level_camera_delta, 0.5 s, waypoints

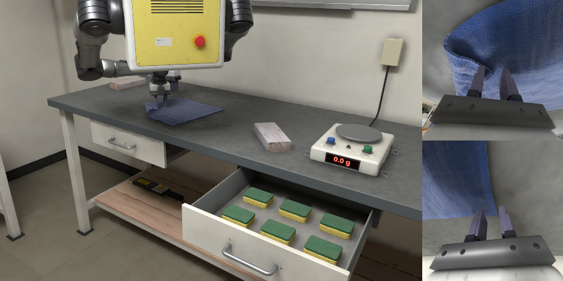R -196 481 1783, 8 99 -7, -73 11 67, 26. L -238 509 1614, 0 100 0, 96 0 26, 30. Base. Camera 700, 1 40 92, 100 -1 0

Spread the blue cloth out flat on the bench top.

R500500500 L500516500500500500496 B500500500
